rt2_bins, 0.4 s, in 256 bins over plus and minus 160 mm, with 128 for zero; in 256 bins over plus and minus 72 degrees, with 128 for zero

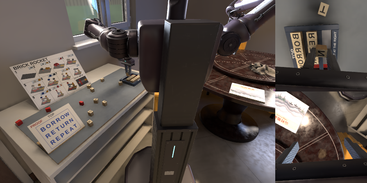R 399 -466 279, 0 0 -100, 0 100 0, 110. L 529 216 84, -1 0 -100, 68 73 0, 25. Base. Camera -552 161 582, 84 -2 -53, -3 -100 -1

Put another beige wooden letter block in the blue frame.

0 128 128 128 128 128 128 0 158 84 124 129 128 140 255 128 128 128
